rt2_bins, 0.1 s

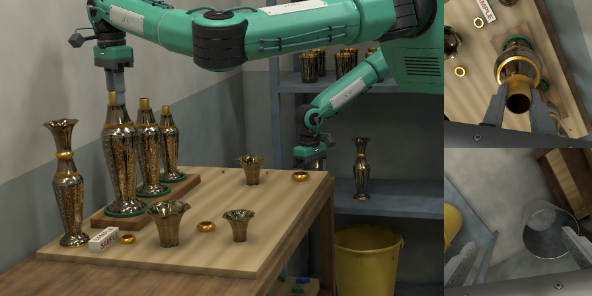R 561 -126 746, 0 0 -100, 0 100 0, 110. L 577 594 1133, 0 0 -100, 97 -25 0, 28. Base. Camera -692 1599 1394, 67 -71 -24, -74 -67 -6

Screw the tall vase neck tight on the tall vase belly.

0 128 128 128 128 128 128 0 128 128 128 128 128 128 131 128 128 128
